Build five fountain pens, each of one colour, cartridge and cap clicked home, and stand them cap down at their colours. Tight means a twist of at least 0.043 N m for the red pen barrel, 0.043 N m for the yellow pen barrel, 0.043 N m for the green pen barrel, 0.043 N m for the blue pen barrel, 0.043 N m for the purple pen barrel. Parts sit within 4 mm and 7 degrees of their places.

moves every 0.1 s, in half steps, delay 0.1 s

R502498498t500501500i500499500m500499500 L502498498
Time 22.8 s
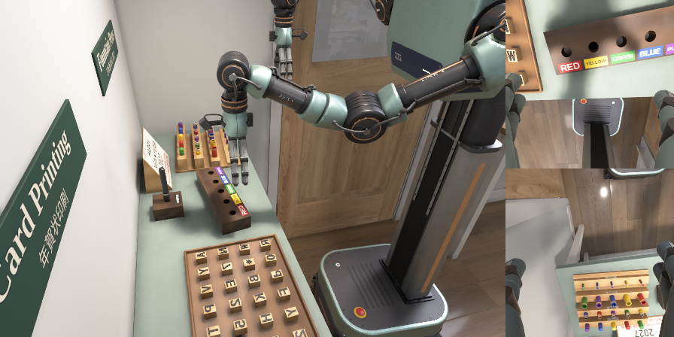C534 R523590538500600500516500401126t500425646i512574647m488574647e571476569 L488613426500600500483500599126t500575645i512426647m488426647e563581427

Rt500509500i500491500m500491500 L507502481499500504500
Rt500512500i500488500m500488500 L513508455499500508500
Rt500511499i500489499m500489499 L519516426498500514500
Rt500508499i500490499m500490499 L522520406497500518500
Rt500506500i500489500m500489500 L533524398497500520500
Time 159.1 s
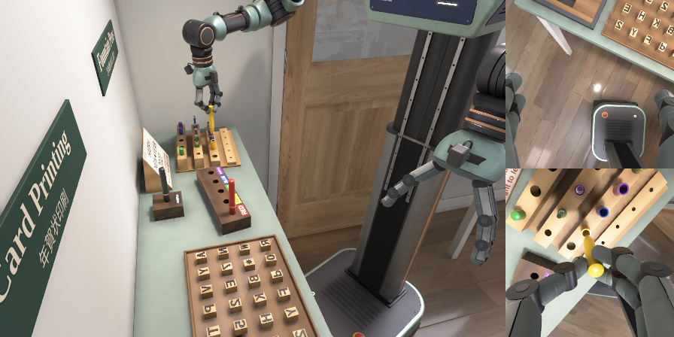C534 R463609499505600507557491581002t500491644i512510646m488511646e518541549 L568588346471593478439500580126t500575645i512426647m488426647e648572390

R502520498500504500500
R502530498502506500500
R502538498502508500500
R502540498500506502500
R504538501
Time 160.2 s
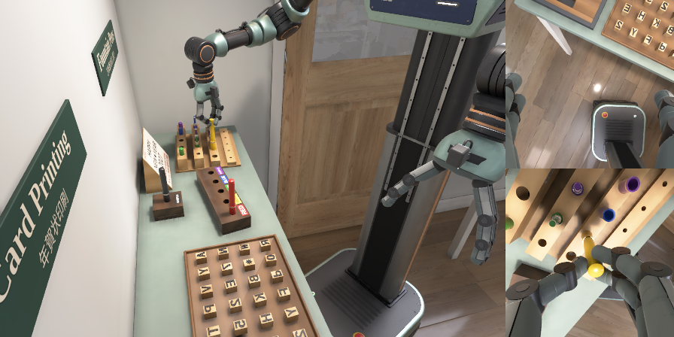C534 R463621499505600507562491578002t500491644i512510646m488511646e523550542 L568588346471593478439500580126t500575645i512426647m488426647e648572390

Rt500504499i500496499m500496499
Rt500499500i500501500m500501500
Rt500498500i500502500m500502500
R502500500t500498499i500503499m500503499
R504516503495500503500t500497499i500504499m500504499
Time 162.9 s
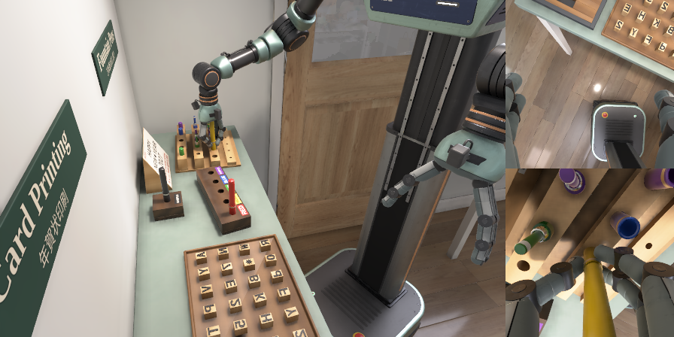C534 R463640500501600501562498578007t500488644i512512646m488511646e528557536 L568588346471593478439500580126t500575645i512426647m488426647e648572390

R504510503
R505518505500500498500i500490496
R505526507m500491497
R505534509501502496500
R506540511
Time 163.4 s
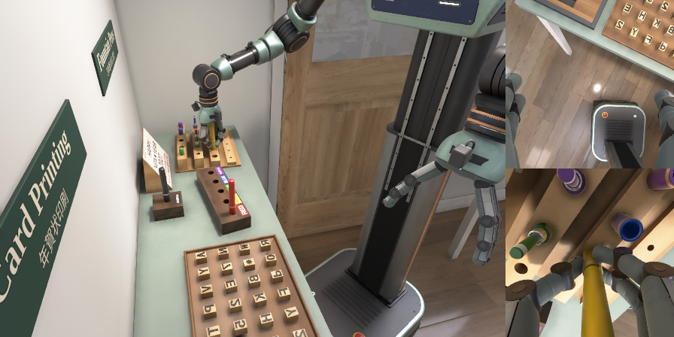C534 R463642500501600501562498579006t500488644i512511645m488510645e528558535 L569588345470593478439500580126t500575645i512426647m488426647e648572390

R508546513
R508548513
hold
hold
R505530509
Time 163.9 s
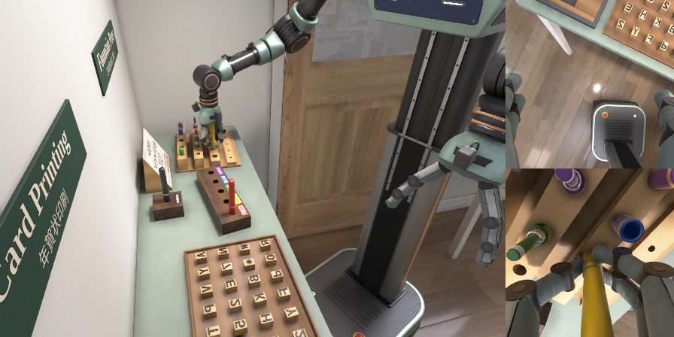C534 R463642500501600502562498578005t500488644i512510644m488510645e528559534 L570589345470593478439499580126t500575645i512426647m488426647e648572390

R505514505500500498500
R504504503
R504494501500500500500
R504474501
R502452500
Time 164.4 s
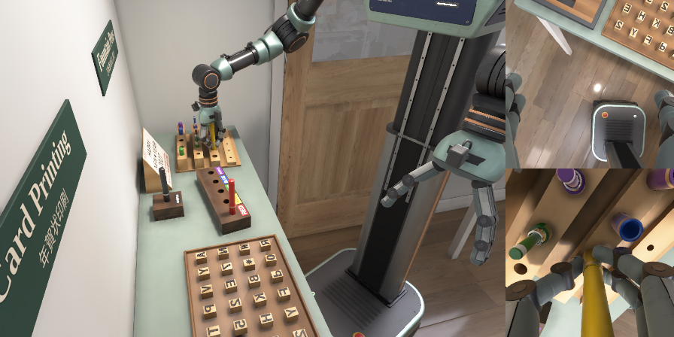C534 R463641500501600502562498579006t500487644i512511645m488510646e528558536 L568588346471593478439500580126t500575645i512426647m488426647e647572390

R504444499500492502500
R507454495500482500500
R508458473498460500500
R512460449500440500500
R519476424500426500500
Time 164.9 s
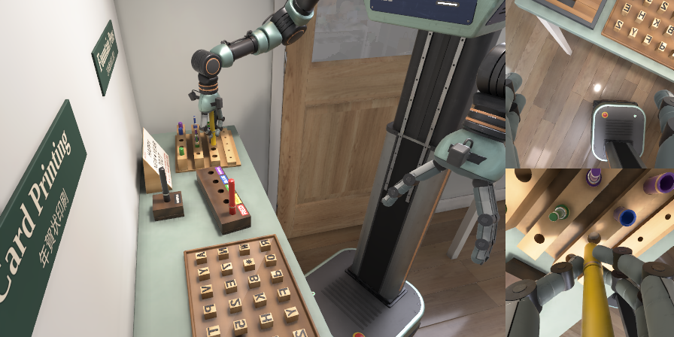C534 R464629496500600501545499589006t500488644i512511645m488510646e527553541 L568588346471593478439500580126t500575645i512426647m488426647e648572390

R526490405500420500500
R530498395500418500500
R528498391500414500500
R528500393500414500500
R528500395500414500500
